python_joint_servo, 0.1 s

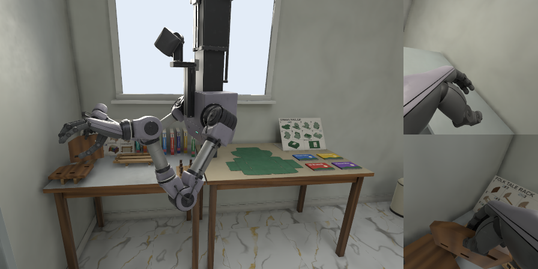R joints 42 25 81 -5 -93 73, 627 -527 1015, 35 13 -93, 21 -98 -6, 12, tips 14 30 124, 21 57 125, 5 57 126, -12 41 57, -27 39 53. L joints 31 12 132 6 -74 0, 577 315 1222, 78 12 -61, -62 12 -77, 49, tips 15 -15 124, 23 -79 126, 5 -79 125, -14 -80 122, -35 -80 110. Torso joints 419. Base. Camera 476 999 1438, -39 -88 -28, -92 40 2
right.servo_j([0.725, 0.429, 1.410, -0.084, -1.619, 1.266])
right.gripper.move(0.012)
right.move_thumb(0.014, 0.030, 0.124)
right.move_index(0.021, 0.057, 0.125)
right.move_middle(0.005, 0.057, 0.126)
right.move_ring(-0.012, 0.041, 0.057)
right.move_little(-0.027, 0.039, 0.053)
left.servo_j([0.548, 0.215, 2.302, 0.097, -1.299, -0.008])
left.gripper.move(0.049)
left.move_thumb(0.015, -0.015, 0.124)
left.move_index(0.023, -0.079, 0.126)
left.move_middle(0.005, -0.079, 0.125)
left.move_ring(-0.014, -0.080, 0.122)
left.move_little(-0.035, -0.080, 0.110)
torso.move(0.419)
base.move(0.000, 0.000, 0.000)

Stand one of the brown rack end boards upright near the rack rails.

right.servo_j([0.608, 0.565, 1.599, 0.201, -1.611, 1.116])
right.gripper.move(0.000)
right.move_thumb(0.019, 0.063, 0.110)
right.move_index(0.020, 0.041, 0.119)
right.move_middle(0.005, 0.040, 0.116)
right.move_ring(-0.012, 0.042, 0.057)
right.move_little(-0.027, 0.039, 0.052)
left.servo_j([0.548, 0.209, 2.301, 0.092, -1.298, -0.012])
left.move_middle(0.005, -0.078, 0.125)
left.move_ring(-0.014, -0.079, 0.122)
left.move_little(-0.035, -0.080, 0.109)
